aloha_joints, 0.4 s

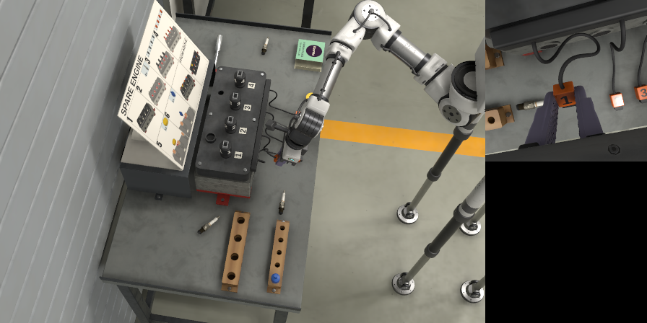R joints 38 104 -97 115 83 -74 80, 728 146 143, 30 0 -95, 0 -100 0, 21. Torso joints 640. Base. Camera 704 1016 1681, 8 -48 -87, -99 -16 0
[0.661, 1.820, -1.688, 2.008, 1.447, -1.295, 1.391, 0.19, 0.640, 0.000, 0.000, 0.000]

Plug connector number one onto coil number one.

[0.671, 1.879, -1.655, 2.138, 0.974, -1.308, 1.644, 0.00, 0.638, 0.000, 0.000, 0.000]
